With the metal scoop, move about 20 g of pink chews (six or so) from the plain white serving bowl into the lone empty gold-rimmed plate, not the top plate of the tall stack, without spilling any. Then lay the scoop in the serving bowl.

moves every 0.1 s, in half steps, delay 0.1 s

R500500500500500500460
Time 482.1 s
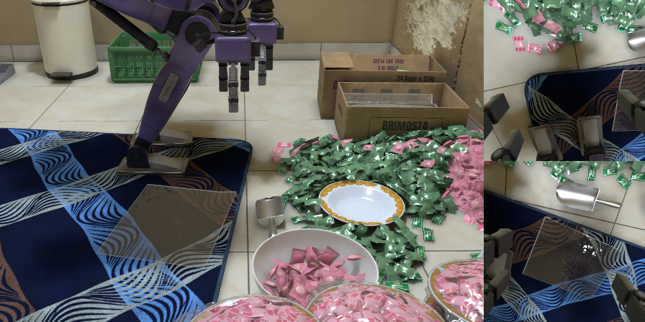C528 R497610532500600500500500400128e418519528 L515618599500600500500500400128e455539656

R503502495500494500460 L505496513
R507504488498484501460 L514490531
R510506483496474501500 L520486546
R513506478496468499500 L522484552
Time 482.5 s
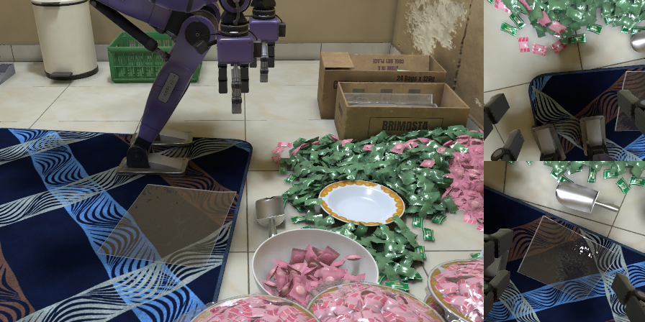C528 R498611530500600499509499400126e419519526 L517616604500600500500500400128e455539658

R516508475498466499460 L522484552
R516508473498464499460 L524484552
R518508473496462499460 L524484552
R516508473496462499460 L522484552
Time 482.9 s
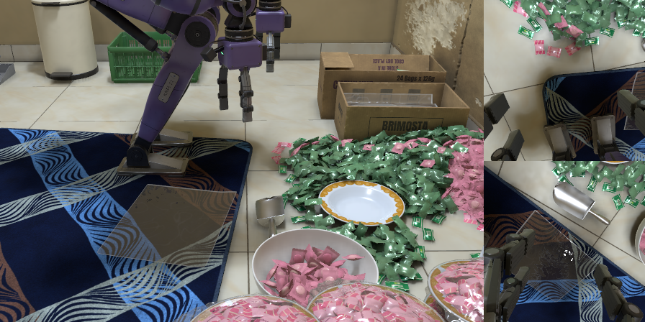C528 R501613525501600496535496406082e424517517 L522613615500600500500500400128e455539665

R516508473497462497467 L522484552
R516508475497462497500 L524484552
R516508475497464497500 L524484552
R518508475497464497500 L524484552
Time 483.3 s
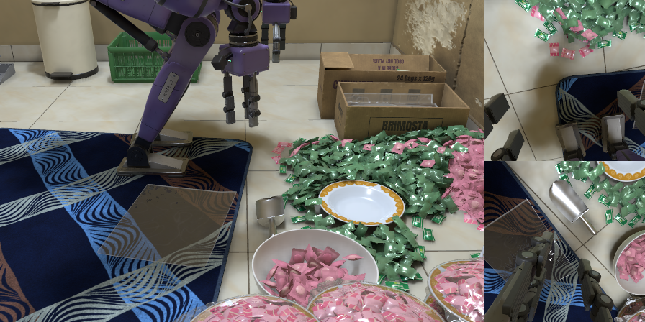C528 R505615519504600494560493420042e429513509 L527609627500600500500500400128e456539672

R516508473497462497500 L521486548
R516508473497462497500 L519486542
R516508473498462499500 L514490529
R516508473497462497500 L505496513
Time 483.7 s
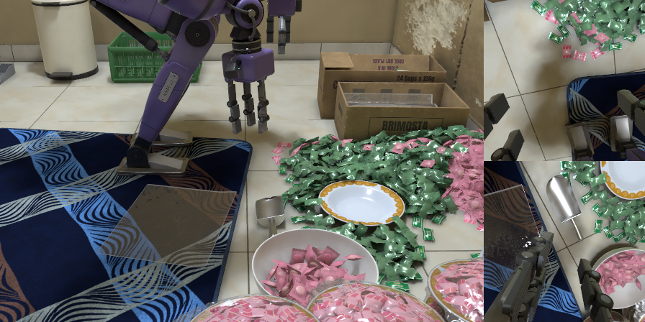C528 R508617513508599494580489441042e434509501 L532606637500600500500500400128e458538678

R516508473499464496500 Le504498507
R516506475499464496500
R518508475499462496500
R516508473499462496500
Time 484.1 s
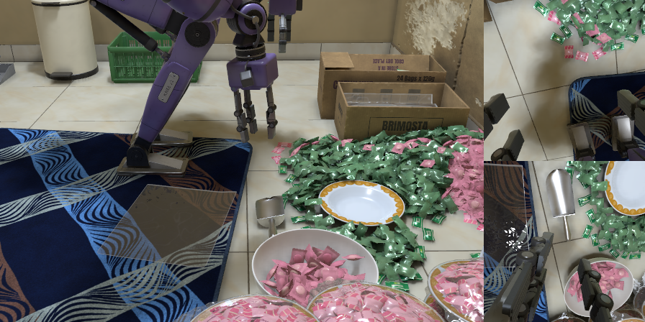C528 R512618508513599495593486466042e440505495 L532606638500600500500500400128e459538679

R516508473499464496500e525482479
R515508478499466496500
R512506482499470496500
R511504485499478498500
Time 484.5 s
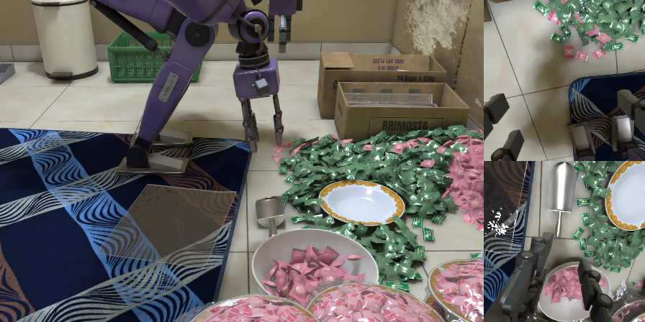C528 R515620502517599498598483492042e446501490 L532606638500600500500500400128e459538679

R506502490501488498500
hold
R498500499500498500500
hold
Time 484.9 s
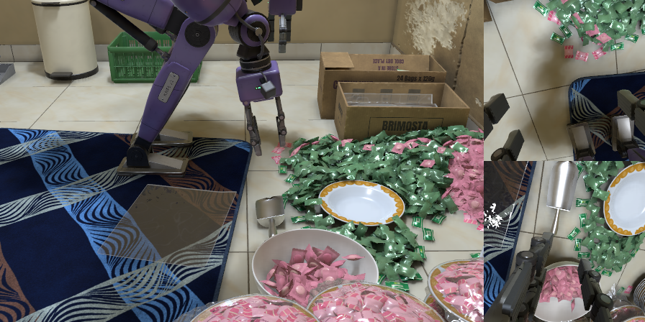C528 R516621501518598500598482500042e449498488 L532606638500600500500500400128e459538679

hold
R500504500 L500504500
R498514501e511508493 L498514501e501514502
R496528501501500502500e517514487 L498528499e501530502
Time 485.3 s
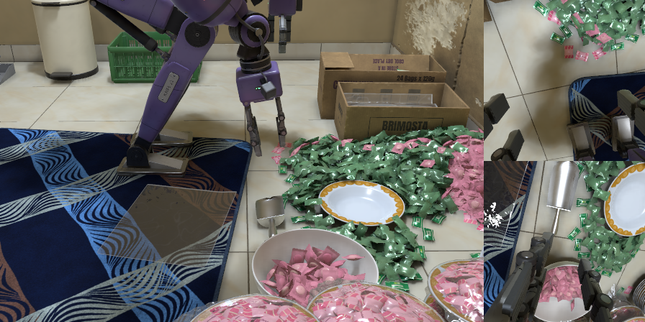C528 R516621501518598500598482501042e449498488 L532606638500600500500500400128e459538679

R498538501e519524487 L498538501e501542502
R500546500e520532491 L500546500e502546499
R500554500e523538492 L498554501501500502500e502546499
R500548500e519536493 L500550500e502546499
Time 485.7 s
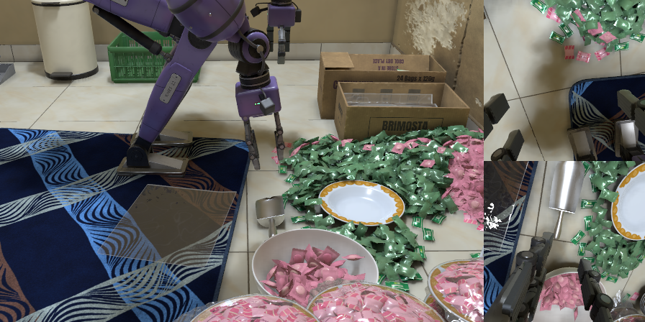C528 R516631501517599500599483501042e453504486 L531616638500600500500500400128e459546680

R500540500e513534493 L500542500e501544502
R500538500e513532493 L500538500e499544504
R500540500e513534493 L500540500e501544504
R500542500e513534495 L502540499e501544502
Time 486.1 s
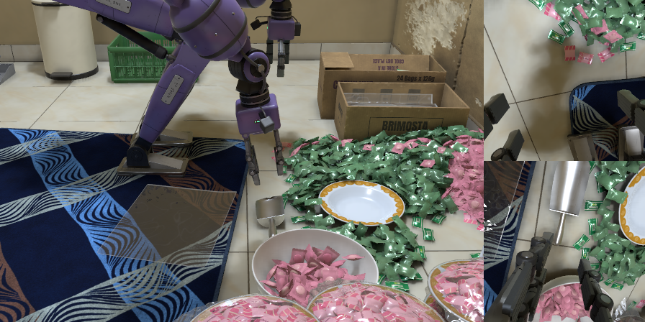C528 R516640501517599500599483501042e457511484 L531625638499600500500500400128e459556680

R500538500e513532493 L502538499e501542502
R502536499e511532493 L500538500e499542502
R502540499e511534495 L500540500e499542502
R502538499e513534495 L502538501499500498500e501540504
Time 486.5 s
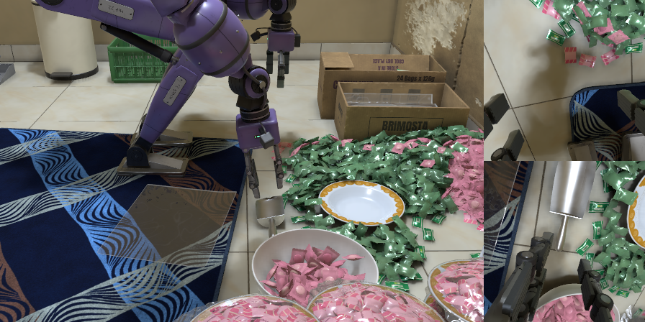C528 R516649501517599500599483501042e459519483 L531634638499600500500500400128e460565680

R502540499e514532496 L502538501e501538504
R502538499e514532496 L502538499e501536502
R502536499e514530496 L502538499e502534499
R502534501e514528496 L502534499e507530511
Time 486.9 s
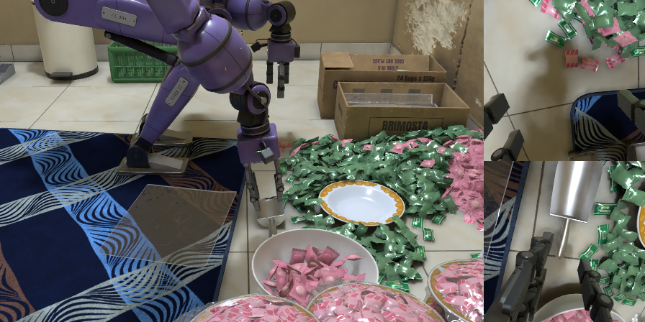C528 R516658501517599500599483501042e462526482 L532643638500600500500500400128e460574681

R501530502e514524496 L500528500e508526516
R500520500e511514495 L500518500e505518511
Re509500496 L498508499
L498504501
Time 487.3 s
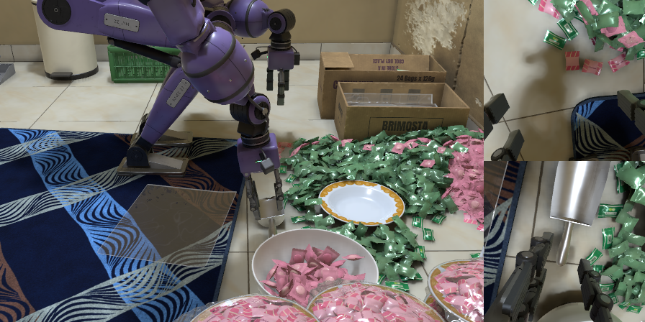C528 R516663501517599500599483501042e465531481 L532648638500600500500500400128e461579683

hold
hold
hold
R504526501499502498500
R509552502
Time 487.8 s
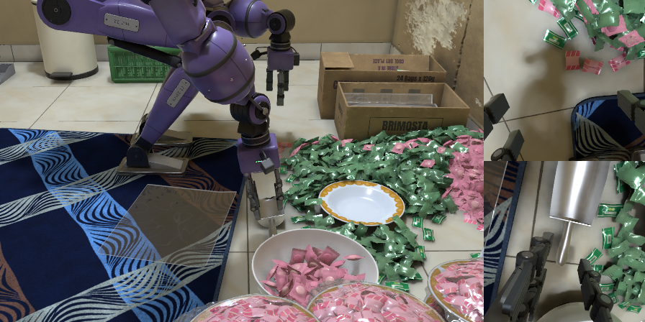C528 R516663501517599500599483501042e466531481 L532648638500600500500500400128e461579683

R511560501
R510554499
R508546500
R506536500498502501500
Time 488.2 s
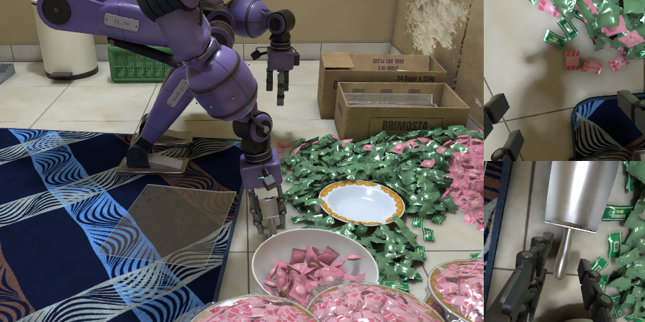C528 R519675501518598500598482500042e468541486 L532648638500600500500500400128e461579683

R506530500
R504528501500500500500
R504518499
hold
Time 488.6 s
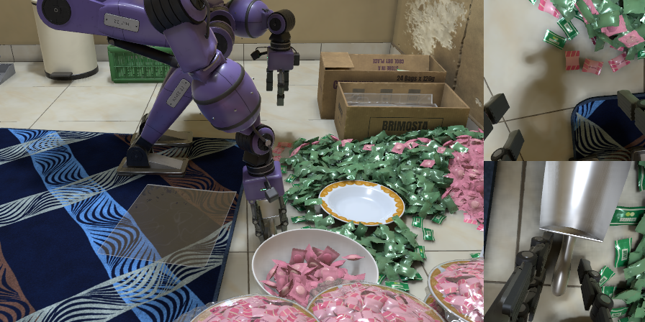C528 R520682501518598500598482500042e471547490 L532648638500600500500500400128e461579683

hold
R500500500500500500460
R500500500500500500460
R500500500500500500460
hold
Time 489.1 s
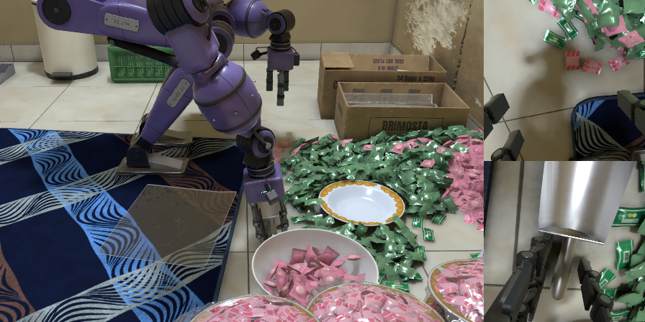C528 R520683501518598500598482500042e472547491 L532648638500600500500500400128e461579683

R500500500500500500462
hold
hold
hold
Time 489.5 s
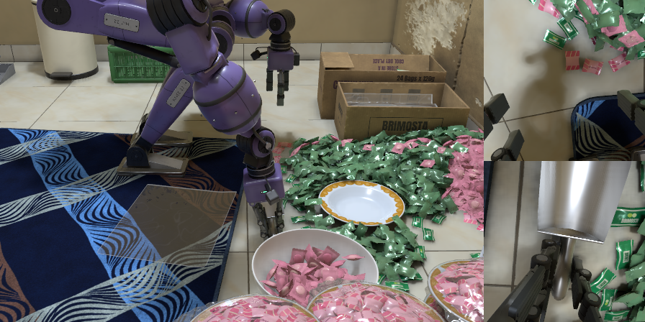C528 R520683501518598500598482500020e472547491 L532648638500600500500500400128e461579683

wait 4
Re515494494
Re523490492
R496488499500502500500
R490464501499508502500e486468479
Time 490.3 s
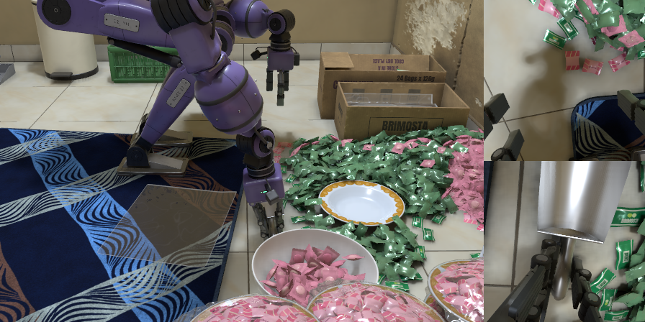C528 R520683501518598500598482500020e474546490 L532648638500600500500500400128e461579683

R482440503499512502500
R480424503499514502500
R476416502501514502500
R478416504501514502500
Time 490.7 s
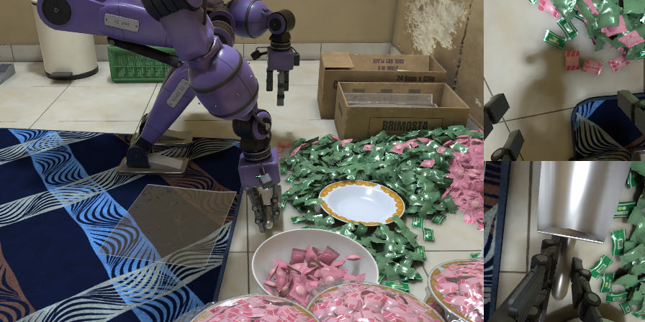C528 R517671501516599497598483492020e469537484 L532648638500600500500500400128e461579683

R475420498499518502500
R471426485497524505500
R467438469497528505500
R467454459497530505500
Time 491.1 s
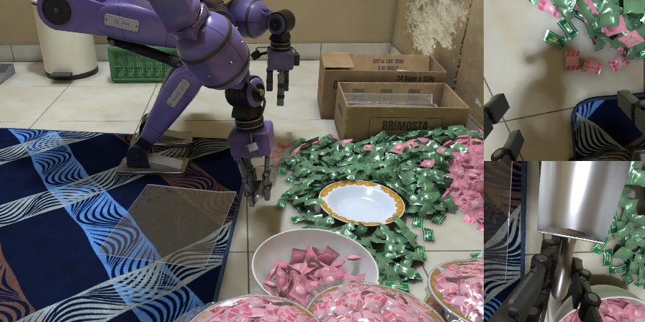C528 R511653500514599493597485478020e463523478 L532648638500600500500500400128e461579683

R469468452500532506500
R470476450500534506500
R472482449498534507500
R474488449498534507500
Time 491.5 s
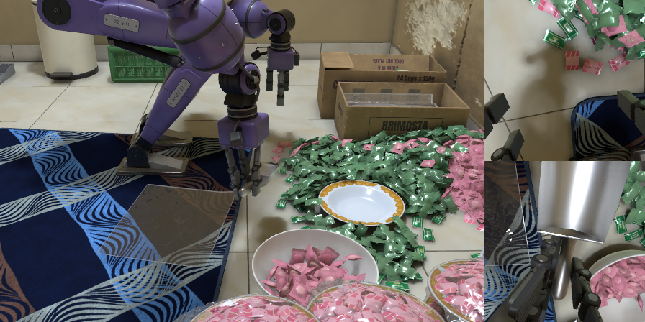C528 R504645490507599489589489456020e461513475 L532648638500600500500500400128e461579683

R476492448498536509500
R479494450500536508500
R481494451500536506500e496492499
R485496452500536506500e494502502
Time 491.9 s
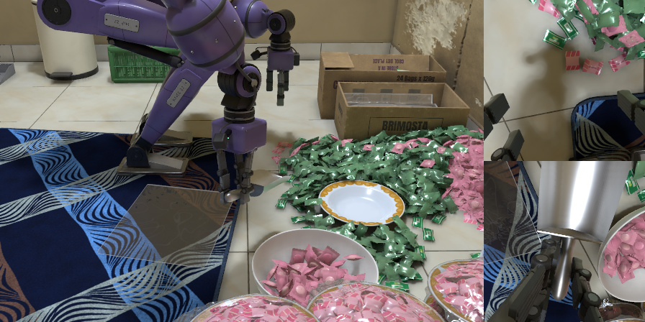C528 R499643479498599488575493434020e462508474 L532648638500600500500500400128e461579683

R488498454500536508500e500500500
R492500454502536508500e512502499
R495498458502536506500
R497498457502536506500
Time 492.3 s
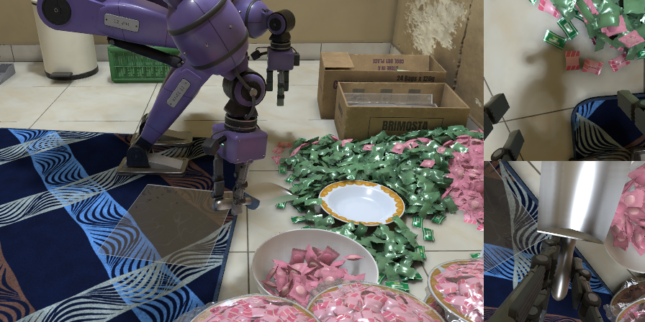C528 R496643469489599490554497416020e462508474 L532648638500600500500500400128e461579683

R500498459502536506500
R504498462504536507500
R506498461504536507500
R511500462503536505500
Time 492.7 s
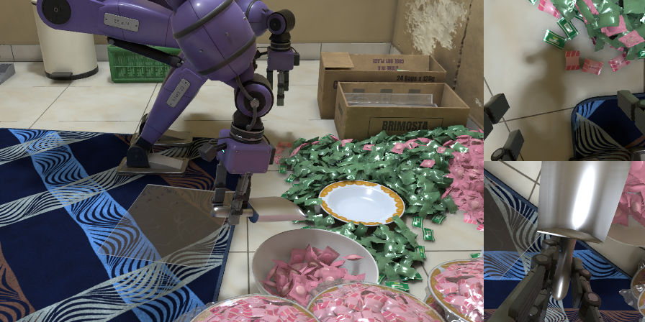C528 R496643460482598496528501404020e464510474 L532648638500600500500500400128e461579683

R513500463503536505500
R515498463503534505500
R517498469503528503500
R514500476502522501500
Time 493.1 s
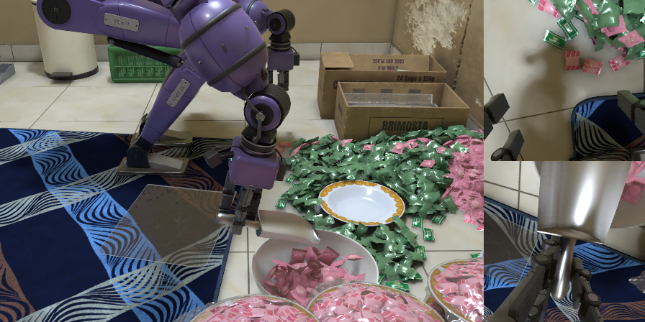C528 R499642452477597505501505400020e467517476 L532648638500600500500500400128e461579683

R511500485501514502500
R504500493500506500500
hold
hold
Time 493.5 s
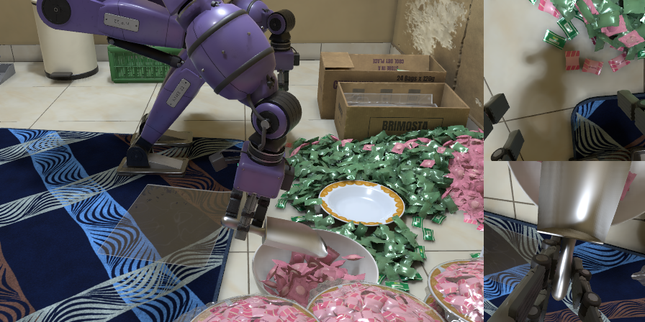C528 R502643448477597509490506401020e469521477 L532648638500600500500500400128e461579683

R500498500500500500500
hold
R500508500502502501500
R503526497507504502500
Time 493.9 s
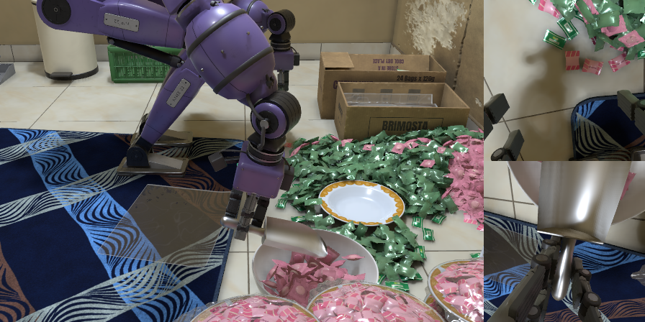C528 R502642448477597509490506401020e469521477 L532648638500600500500500400128e461579683

R505540497509506504500
R507544496509506504500
R507544496509506504500
R507542494509506502500
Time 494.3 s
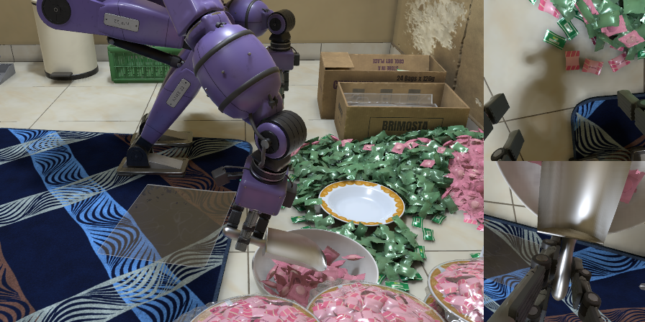C528 R502650448475595516485513402020e476533482 L532648638500600500500500400128e461579683

R504532499507504502522
hold
hold
R499500496
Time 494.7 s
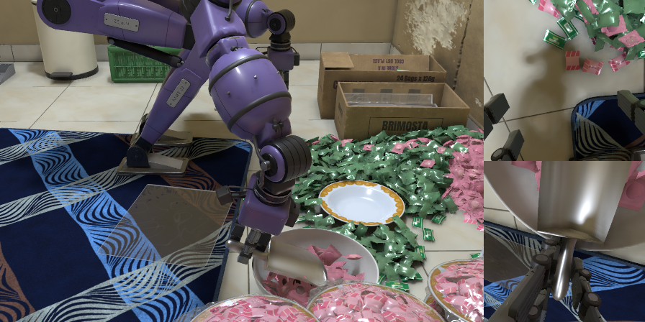C528 R503656448474594523482519403020e487544489 L532648638500600500500500400128e461579683

R501500498500500500500
hold
hold
hold
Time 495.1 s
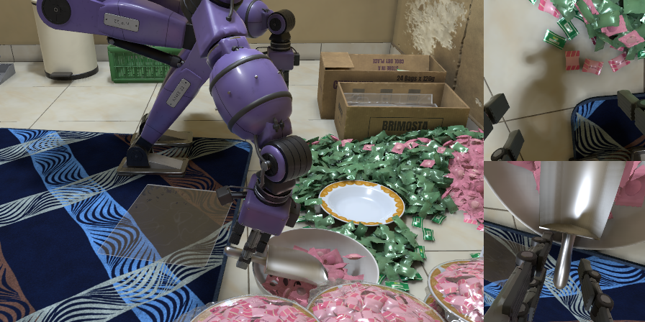C528 R503656447474594523482518403042e488544489 L532648638500600500500500400128e461579683

R503490495496500501500
R508468490492498500500
R513450486486496502500
R515444488484494502500
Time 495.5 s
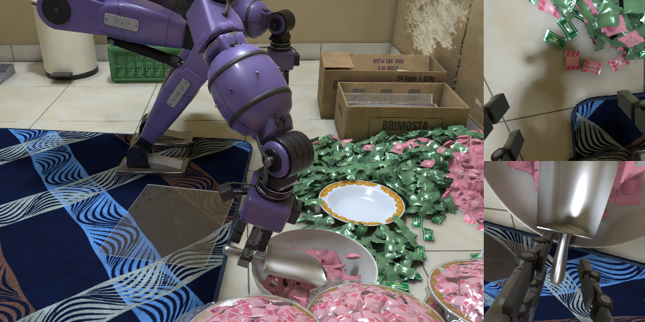C528 R504653446473594519483515403042e484540486 L532648638500600500500500400128e461579683

R513452495482494503500
R507468502478492502500
R503484512474490503500e488442478
R501494518470490504500
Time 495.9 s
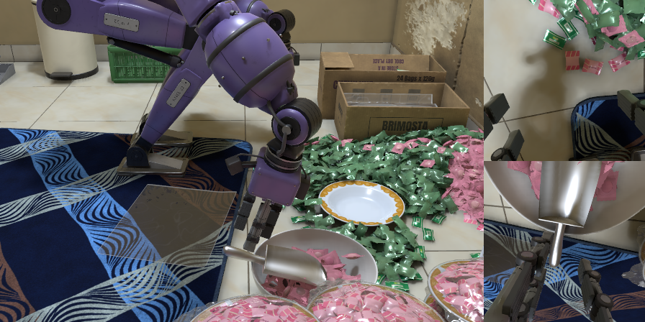C528 R507643445471596503488500401042e476525478 L532648638500600500500500400128e461579683

R497498521468490502500
R496502526468488502500
R496506526468488502500
R498508525466488503500
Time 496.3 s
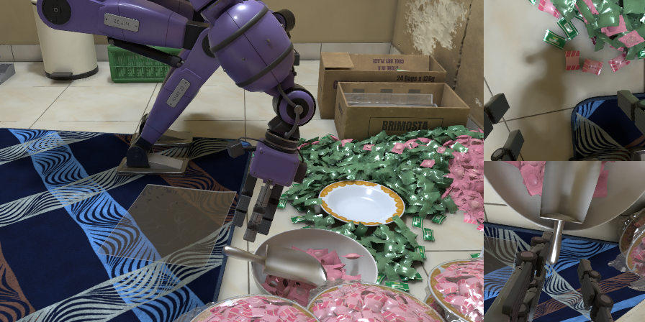C528 R506643449470593478497475403042e477517475 L532648638500600500500500400128e461579683

R496508524466488503500
R497508521465488501500
R497510519463490501500
R497512519464490503500
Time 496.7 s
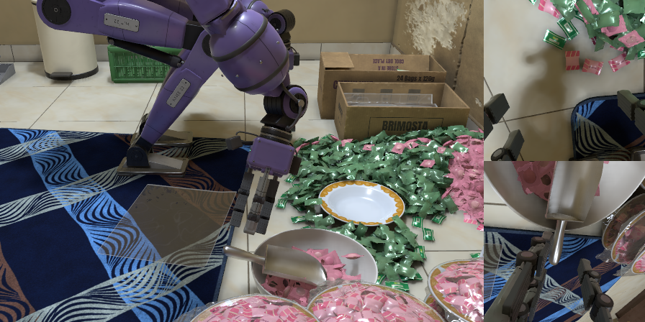C528 R505644455472583452506451413042e477523477 L532648638500600500500500400128e461579683

R498512517464490503500
R498514515464488503500
R497516513464488503500
R495516512464490503500
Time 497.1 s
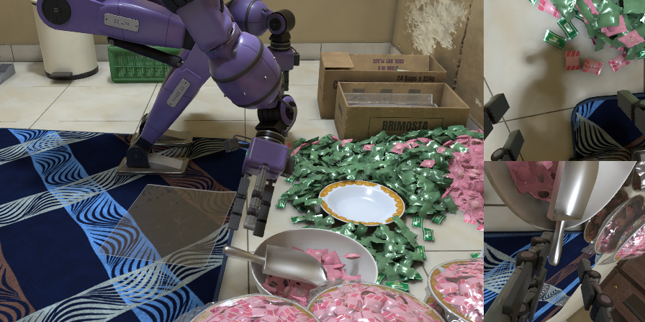C528 R505647458475566429513430430042e477537484 L532648638500600500500500400128e461579683

R495516512464490503500
R497516513464490503500
R497516513466490503500
R497516511466492505500
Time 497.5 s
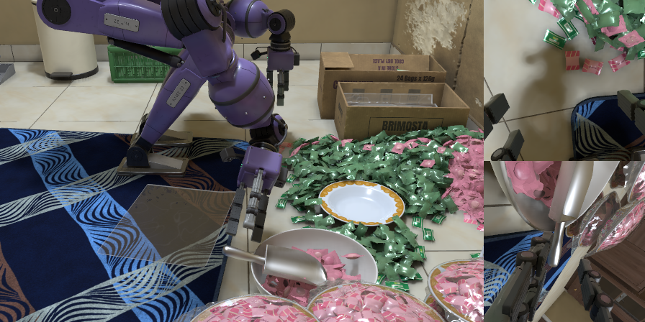C528 R504651461480543412519414453042e478551494 L532648638500600500500500400128e461579683

R496514509470492504500
R498510509478494502500
R497506505486496502500
R499504502
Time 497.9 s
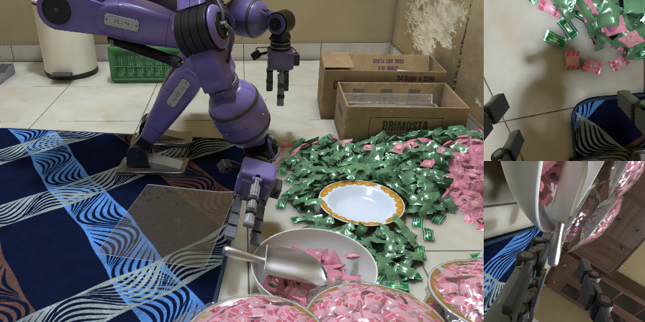C528 R504653463485522404523406475042e481563507 L532648638500600500500500400128e461579683

hold
hold
hold
hold
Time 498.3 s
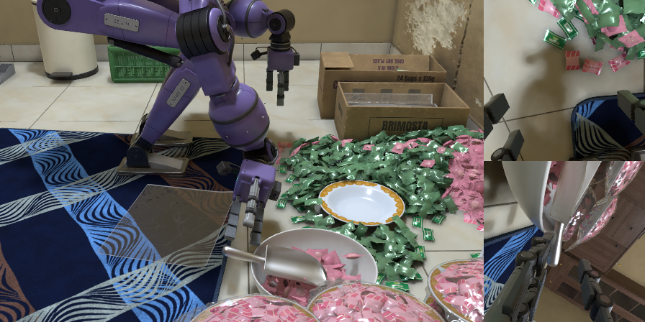C528 R503654463486520403524406477041e482564508 L532648638500600500500500400128e461579683

hold
hold
hold
hold
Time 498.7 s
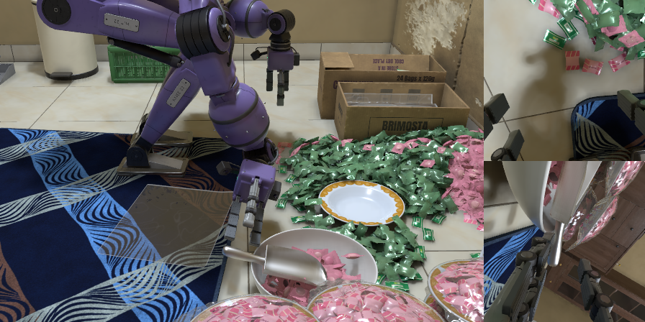C528 R503654463486520403524406477041e481564508 L532648638500600500500500400128e461579683

hold
hold
hold
hold
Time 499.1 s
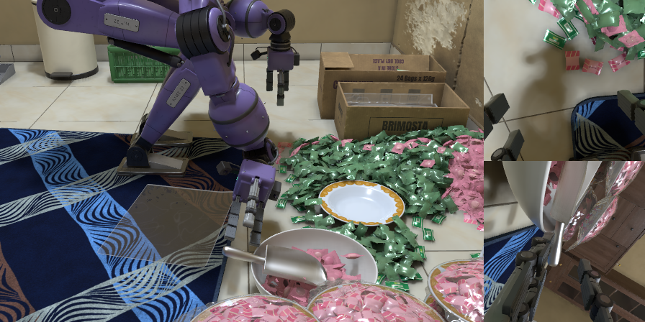C528 R503654463486520403524406477041e481564508 L532648638500600500500500400128e461579683

hold
hold
hold
hold
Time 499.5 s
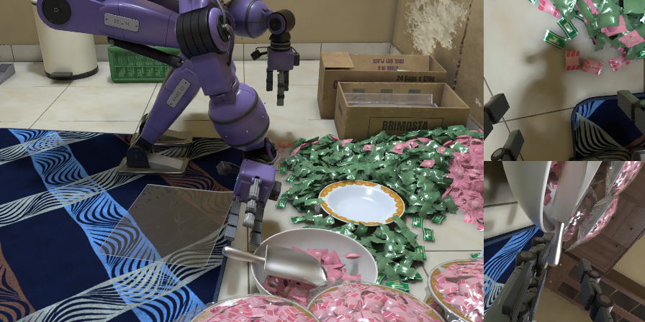C528 R503654463486520403524406477041e481564508 L532648638500600500500500400128e461579683

hold
hold
hold
hold
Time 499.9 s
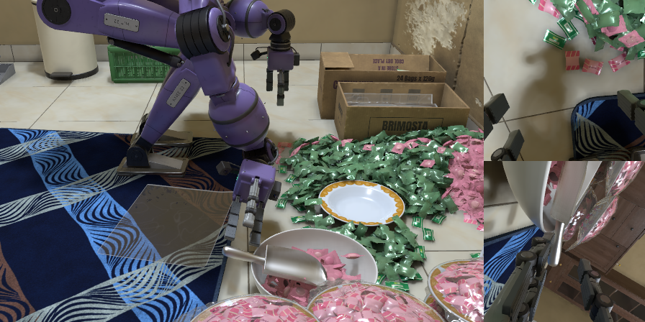C528 R503654463486520403524406477041e481564508 L532648638500600500500500400128e461579683

hold
hold
hold
hold
